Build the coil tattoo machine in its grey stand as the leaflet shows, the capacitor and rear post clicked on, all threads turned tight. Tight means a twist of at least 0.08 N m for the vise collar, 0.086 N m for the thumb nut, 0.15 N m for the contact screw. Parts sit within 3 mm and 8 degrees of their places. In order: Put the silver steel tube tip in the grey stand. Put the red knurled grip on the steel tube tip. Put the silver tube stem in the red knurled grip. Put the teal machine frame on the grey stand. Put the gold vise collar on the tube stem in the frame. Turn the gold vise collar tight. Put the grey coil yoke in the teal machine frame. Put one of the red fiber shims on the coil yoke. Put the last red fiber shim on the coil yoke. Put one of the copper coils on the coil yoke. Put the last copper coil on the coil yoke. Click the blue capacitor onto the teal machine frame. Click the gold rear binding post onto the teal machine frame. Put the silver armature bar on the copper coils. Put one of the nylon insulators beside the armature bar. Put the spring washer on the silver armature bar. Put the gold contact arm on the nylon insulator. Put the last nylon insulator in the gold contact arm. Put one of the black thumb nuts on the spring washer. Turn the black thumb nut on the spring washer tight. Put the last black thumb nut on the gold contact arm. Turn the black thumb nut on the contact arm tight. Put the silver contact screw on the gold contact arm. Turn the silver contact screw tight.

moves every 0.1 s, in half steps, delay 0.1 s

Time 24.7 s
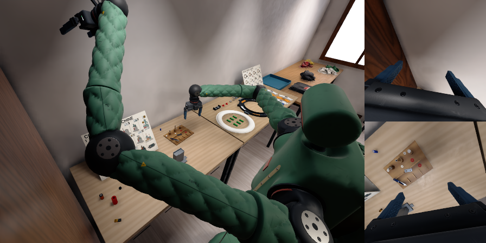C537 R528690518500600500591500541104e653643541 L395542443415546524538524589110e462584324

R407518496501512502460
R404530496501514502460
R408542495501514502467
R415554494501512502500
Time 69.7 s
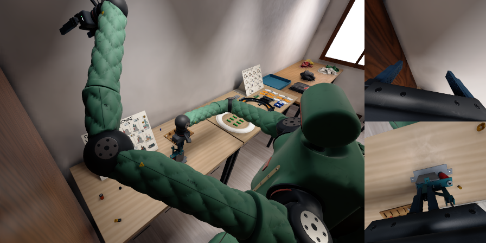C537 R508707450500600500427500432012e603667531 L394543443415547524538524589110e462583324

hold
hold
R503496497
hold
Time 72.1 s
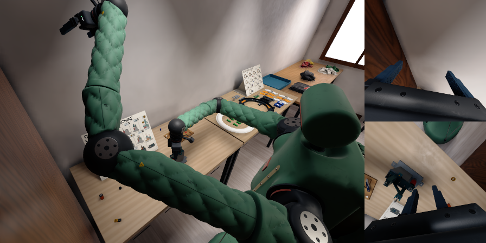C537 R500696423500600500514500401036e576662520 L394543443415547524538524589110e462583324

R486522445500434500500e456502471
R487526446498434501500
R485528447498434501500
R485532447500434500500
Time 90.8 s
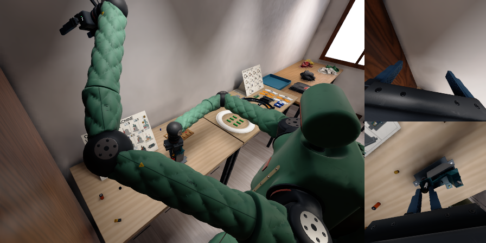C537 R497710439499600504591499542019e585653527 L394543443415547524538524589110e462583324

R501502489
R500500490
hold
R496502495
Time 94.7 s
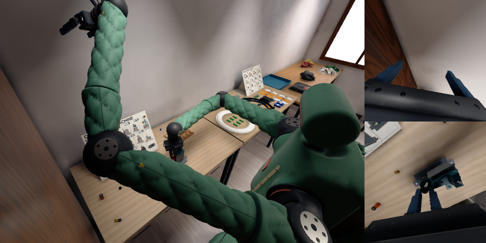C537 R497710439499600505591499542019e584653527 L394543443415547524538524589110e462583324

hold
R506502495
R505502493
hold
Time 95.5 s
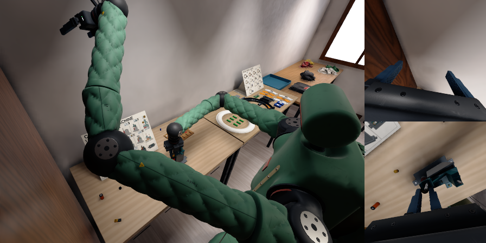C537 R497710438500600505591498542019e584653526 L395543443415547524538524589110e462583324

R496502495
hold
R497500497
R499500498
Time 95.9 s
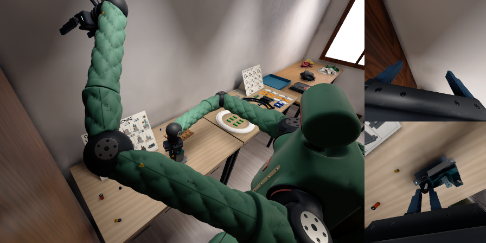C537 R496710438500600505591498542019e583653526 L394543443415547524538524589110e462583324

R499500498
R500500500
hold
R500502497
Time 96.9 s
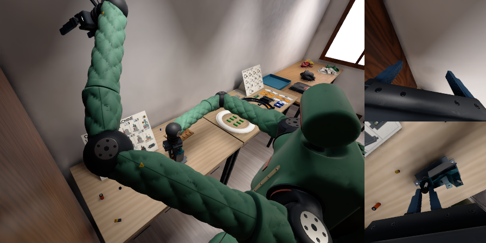C537 R496710438500600505591498542019e583653526 L394543443415547524538524589110e462583324

hold
R500500497
R500500497498498501500
R503500497
R504500499
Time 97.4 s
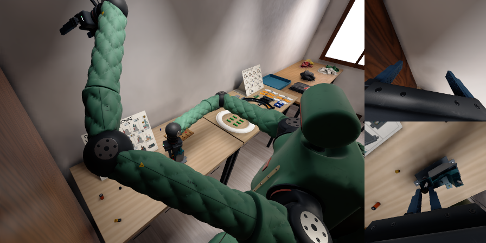C537 R496710438500600505590498543019e583653526 L394543443415547524538524589110e462583324

R504502502
R507502502
R508500501
R504500499
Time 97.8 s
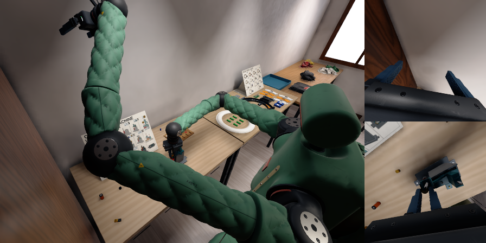C537 R496710438499600504590499543019e584653526 L394543443415547524538524590110e462583324

R502502499
R502502499502498499500
hold
R502500499500498500500
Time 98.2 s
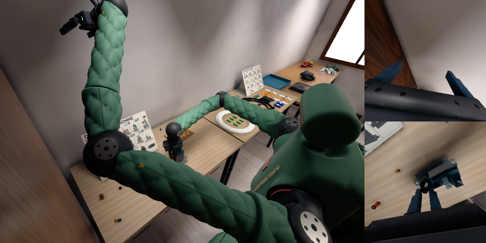C537 R496710438499600505590499544019e583653526 L395543443415547524538524589110e462583324

R504500499
R507502499
R508502501
hold
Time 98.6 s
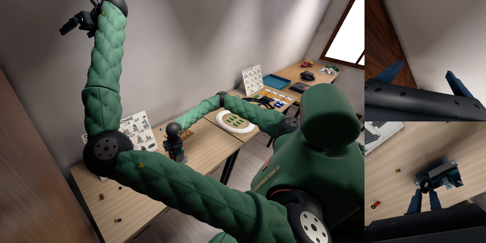C537 R496710438499600504590499544019e584653526 L394543443415547524538524589110e462583324

R507500499
R506500498
R503502497500498497500
R500502497
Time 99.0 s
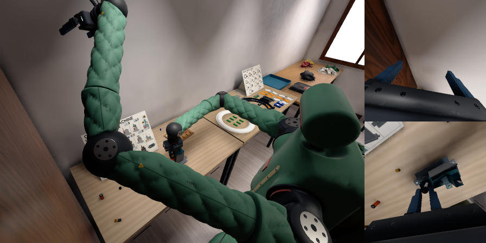C537 R496710438499600504589499545019e584653526 L394543443415547524538524590110e462583324

R497502497
R497502497500498500500
R499500496
hold
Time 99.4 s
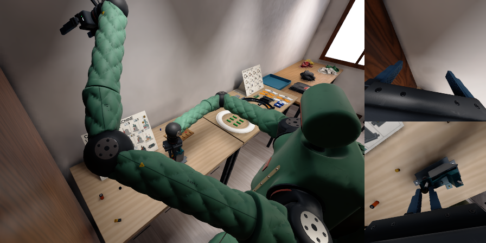C537 R496710438500600505589498546019e583653526 L395543443415546524538524589110e462583324

R500502497
hold
hold
R502502496
hold
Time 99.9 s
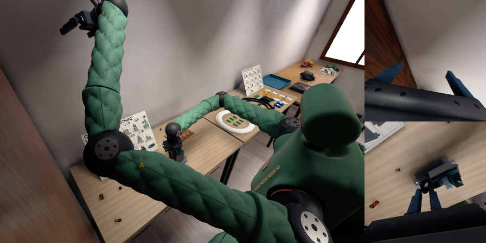C537 R496710438500600505589498546019e583653526 L395543443415547524538524589110e462583324

hold
R502500496500504500500
hold
R502500496500496500500
R502502496498492501500
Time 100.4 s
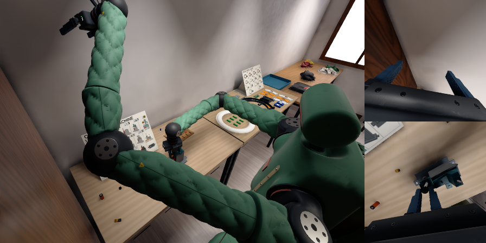C537 R496710438500600505589498545019e583653526 L394543443415547524538524589110e462583324

hold
R502500496500502500500
R500500497500506500500
hold
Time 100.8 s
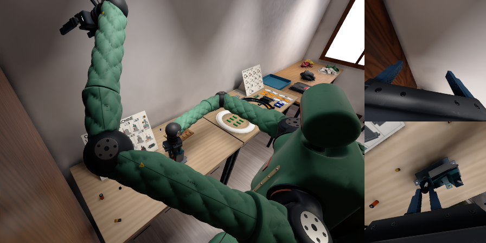C537 R496710438500600505589498546019e583653526 L395543443415547524538524589110e462583324

R500502497500498500500
R503502497500494500500
R502500499
R502500499501500502500
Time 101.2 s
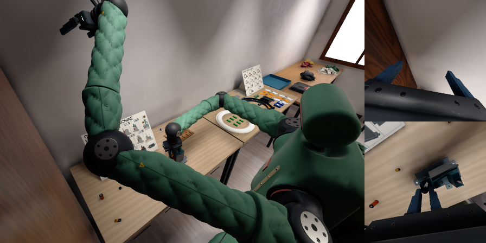C537 R496710438500600504588498547019e583653526 L395543443415547524538524589110e462583324

R500502500501506502500
hold
R503500500500500500500
R504500499500494500500
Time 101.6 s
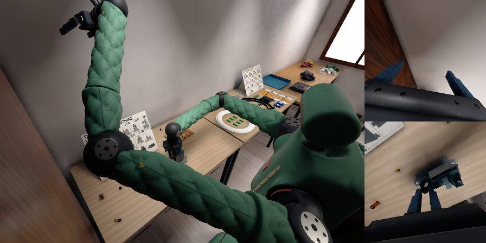C537 R496710438500600505589498545019e583653526 L395543443415547524538524589110e462583324

R503502497500492500500
R502502499500498500500
R502500499500506500500
R503500497501508502500
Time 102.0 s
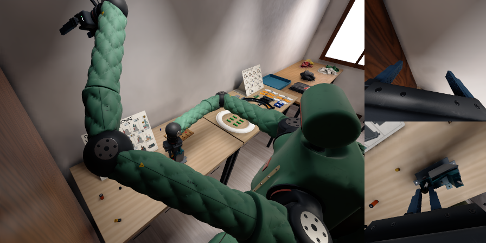C537 R496710438500600504588498547019e583653526 L395543443415547524538524589110e462583324

R502500496501502502500
R501502494500494500500
R501502494499492498500
R501500494
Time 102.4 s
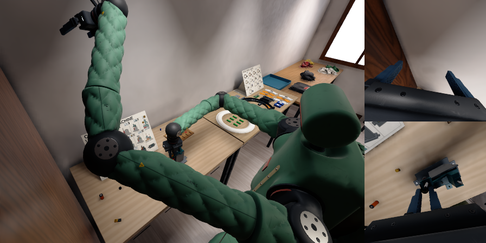C537 R496710438500600505588498547019e583653526 L395543443415547524538524589110e462583324

R499500493498504501500
R498500494500508503500
R499502498
R500500497500496500500
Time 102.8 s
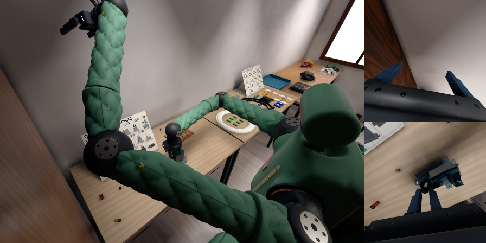C537 R495710438500600505589498545019e582653526 L394543443415547524538524589110e462583324

R502500499500492500500
R503500500
R503500500500502500500
R500500500
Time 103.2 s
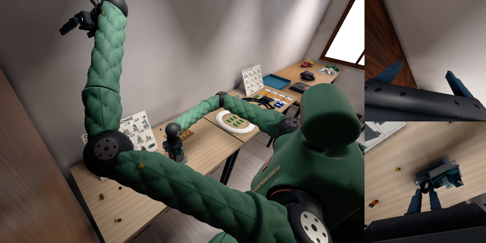C537 R496711438500600504588498548019e583653526 L394543443415547524538524589110e462583324

hold
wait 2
R502502499
R502506499
R500508500
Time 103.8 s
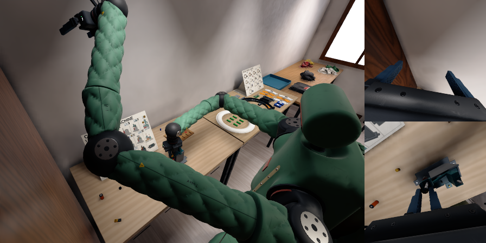C537 R496711438500600505589498546019e583654526 L394543443415547524538524589110e462583324

hold
R502498499
R500496500
hold
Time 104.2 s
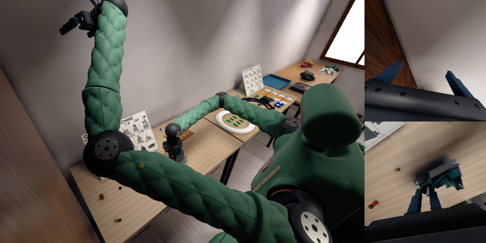C537 R496711438500600505589498546019e583654526 L394543443415547524538524589110e462583324

hold
L503496495
hold
R500498500501502502500
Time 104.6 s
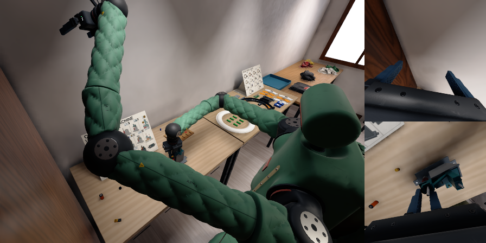C537 R496711438500600504589498546019e583654526 L394543443415547524538524589110e462583324

R499498498501538502500
R497498500500582500500
R497498500500604500500
R497498500501610502500
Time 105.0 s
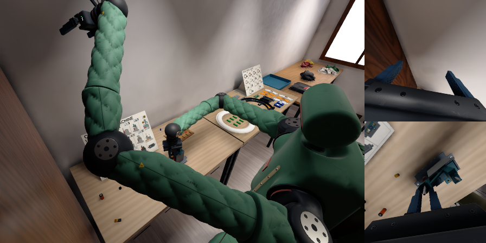C537 R495711438501600504598498518019e583656525 L394543443415547524538524589110e462583324

R497498500501610502500
R497498500501610502500
R496498498498588504510e502518496
R495498497496542508505
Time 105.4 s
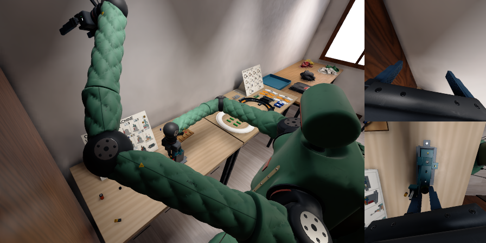C537 R495711438504600502579498439019e583661524 L394543443415547524538524589110e462583324

R496498495499488508500
R502498493501432504500
R506496492501398502500
R509496495500388500500
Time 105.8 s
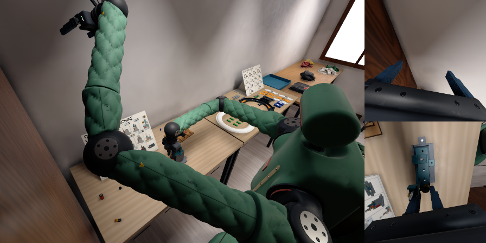C537 R494711438500600500582501443024e584661525 L394543443415547524538524589110e462583324

R507496496500390500500
R507496499500390500500
R507498499502404499491
R504496499502446499500
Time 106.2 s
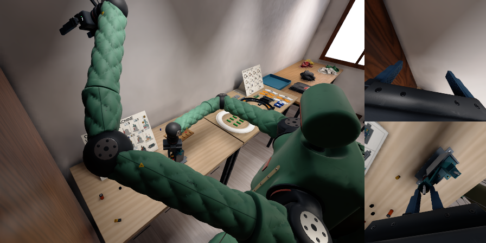C537 R495711437499600500597501524024e585657526 L395543443415547524538524589110e462583324

R500496497500496500500
R497498497500552500500
R496498495500590500500e491516492
R495498497500604500500
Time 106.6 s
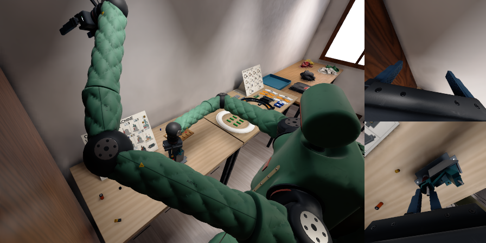C537 R496711437500600500595500530019e585657526 L395543443415547524538524589110e462583324

R493496498498610501500
R493496498500610503500
R493498501501608502510
R494498499501574502505
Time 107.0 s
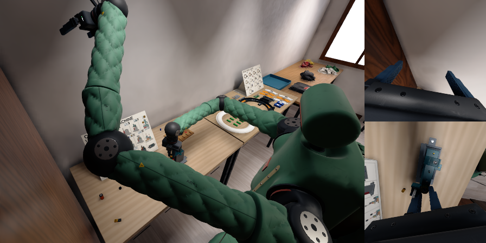C537 R494711438500600500587500451019e584661525 L395543443415547524538524589110e462583324

hold
R502496496500468500500
R506496495500416500500
R508496494500394500500
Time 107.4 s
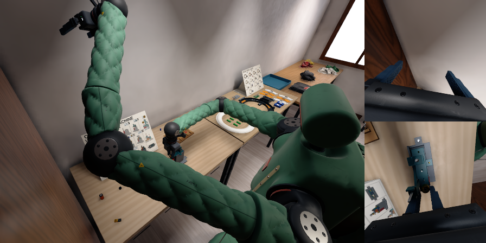C537 R494711438500600500575500434024e584662525 L394543443415547524538524589110e462583324

R509498495500390500500e494478502
R507498496500388500500e495476504
R506496498500388500500
R506496498500416500491
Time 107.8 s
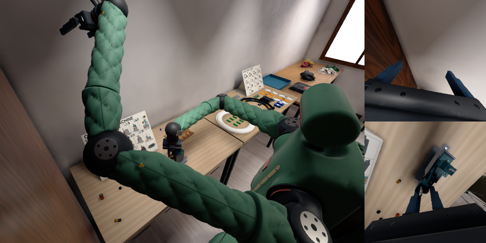C537 R495711437500600500599500510024e584657526 L395543443415546524538524589110e462583324

R504496499500460500500
R500498497500514500500
R497498497500568500500
R495498497500598500500
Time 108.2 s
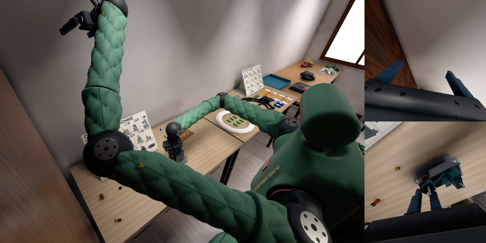C537 R496711437499600500591501541019e585655526 L395543443415547524538524589110e462583324

R493498498500606500500
R493498498500610500500
R493498501501612502500e496524493
R493498501501600502510
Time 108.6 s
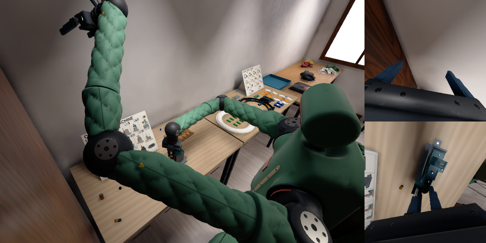C537 R495711437500600500593500464019e584660525 L395543443415547524538524589110e462583324

R496498501501562502505
R499498498501512502500
R503498495501450502500
R506496492500406500500
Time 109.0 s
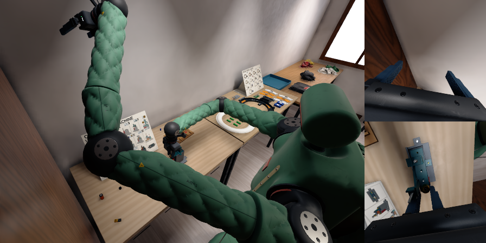C537 R494711438500600500568500427024e585663525 L394543443415547524538524589110e462583324

R508496494500392500500
R507498496500392500500e494478502
R506496498500390500500
R506496498500394500500
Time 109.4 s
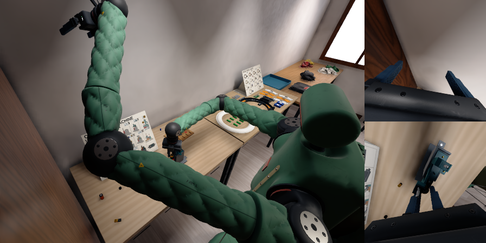C537 R495711437500600500600500495024e584658526 L395543443415547524538524589110e462583324

R506498498500426500500
R504498499500472500500
hold
hold
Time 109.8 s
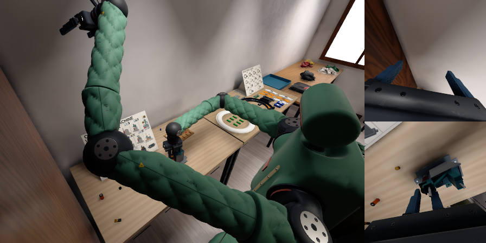C537 R496711437499600500588501547024e585655527 L394543443415547524538524589110e462583324

R500496497
hold
hold
R500496497502500499491
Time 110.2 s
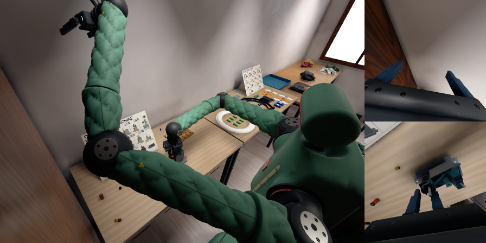C537 R496711437499600500589501547024e585655527 L394543443415547524538524589110e462583324

R499496496502506499500
R498496494502544499500
R496496495501586502500
R495498497501604502500
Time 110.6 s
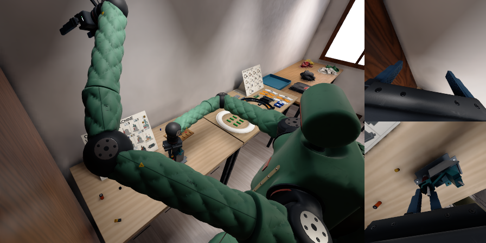C537 R496711437500600500594499534019e584656526 L395543443415547524538524589110e462583324

R495496497500608500495e492522491
R493496498500610500500
R494498499501610502510
R494496499501582502505
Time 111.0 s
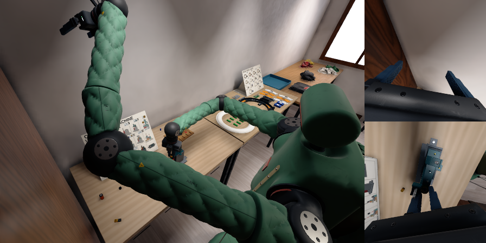C537 R494711437501600500589499455019e584660525 L395543443415547524538524589110e462583324

R496496498501536502500
R502498496501478502500
R505498493500424500500
R508496494500396500500
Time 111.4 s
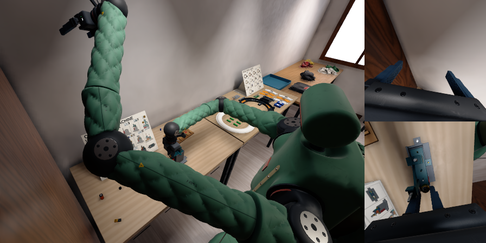C537 R494711438500600501572500431024e584662524 L394543443415547524538524589110e462583324

R509496495500390500500
R507496496500388500500e495478504
R506496498500388500500e495476504
R506498498499406498491
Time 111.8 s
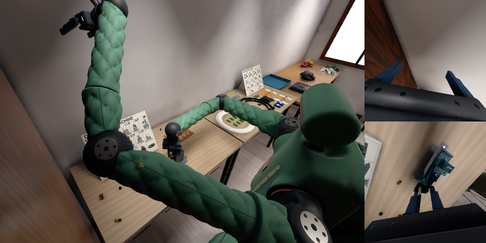C537 R495711437500600501600500505024e584657526 L395543443415547524538524589110e462583324

R504498499499450498500
R502498499500502500500
R497496497500556500500
R495498497500594500500
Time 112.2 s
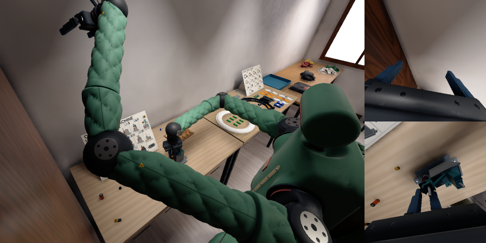C537 R496711437500600500590500543019e584655526 L395543443415547524538524589110e462583324

R495498497503606500496
R493498498501612502500
R494498499501610502500
R493498501501606502510e494518492
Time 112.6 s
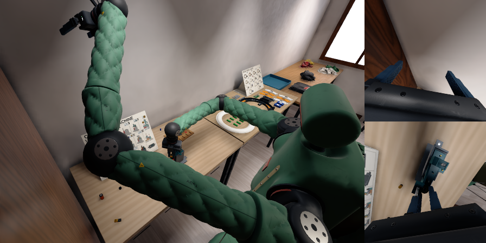C537 R495711437500600500595500468019e584660525 L394543443415547524538524589110e462583324

R496498501501568502505
R499498498501522502500
R502498496500462500500
R505496493500414500500
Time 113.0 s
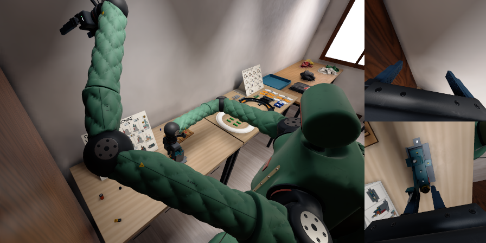C537 R494711438500600501567500426024e584662525 L395543443415547524538524589110e462583324

R508496494500394500500
R508496494500388500500
R507496496500388500500
R507498499499392498491
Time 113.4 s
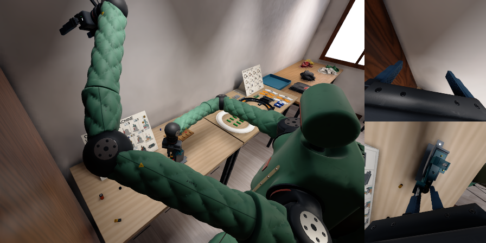C537 R495711437500600501600500491024e584658525 L394543443415547524538524589110e462583324

R504496499499418498500
R503496497500464500500
R500498497500518500500
R497498497500570500500
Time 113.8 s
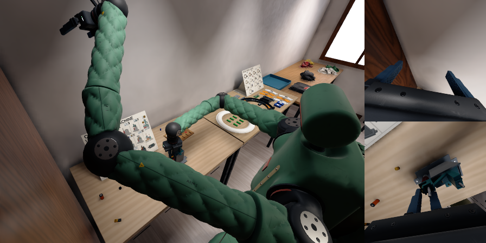C537 R496711437500600500589500546019e584655526 L395543443415547524538524589110e462583324

R496498495501600502500e490516490
R495498497501608502500
R493498498500610500500
R494498499500610500500
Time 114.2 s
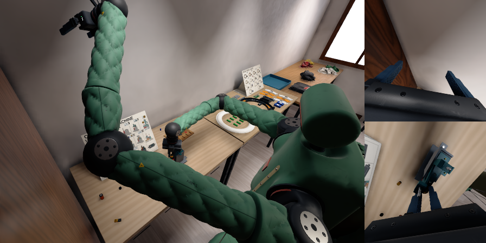C537 R495711437500600500596500471019e584659525 L394543443415547524538524589110e462583324

R494498499501594502510
R496498498501554502505
R497498497501504502500
R501496494500446503500
